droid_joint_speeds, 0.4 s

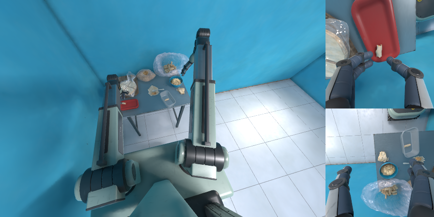R joints 20 104 178 0 -104 -110, 594 -373 1015, 0 0 -100, 0 100 0, 126, tips 0 -75 146, 12 74 147, -12 74 147. L joints 1 83 148 -5 -81 -21, 619 201 803, 2 9 -100, -94 35 1, 30, tips 0 24 145, 12 -23 146, -12 -23 146. Torso joints 608. Camera 26 -16 1562, 49 -12 -86, -23 -97 0

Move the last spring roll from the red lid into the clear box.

[0.00, 0.00, 0.000, 0.00, 0.00, 0.00, 0.00, 0.000, 0.000, 0.000, 0.000, 0.000, 0.000, 0.000, 0.000, 0.000, -0.02, -0.12, 0.010, -0.03, 0.12, 0.05, 0.82, 0.000, -0.002, 0.001, 0.000, 0.004, 0.001, 0.000, 0.004, 0.001, 0.000]
